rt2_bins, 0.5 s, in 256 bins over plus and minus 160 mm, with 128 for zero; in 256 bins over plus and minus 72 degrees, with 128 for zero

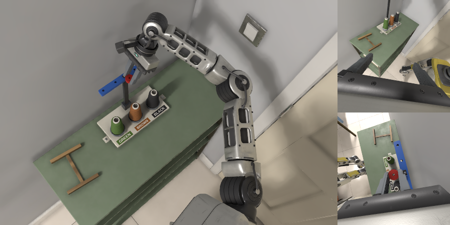R 468 -468 297, 23 36 -90, 85 -53 0, 24. L 409 73 278, -5 -79 -62, -100 3 4, 110. Camera 270 7 1179, 4 -41 -91, -94 -31 10

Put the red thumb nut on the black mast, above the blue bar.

0 145 116 133 128 128 131 218 128 128 128 128 128 128 0
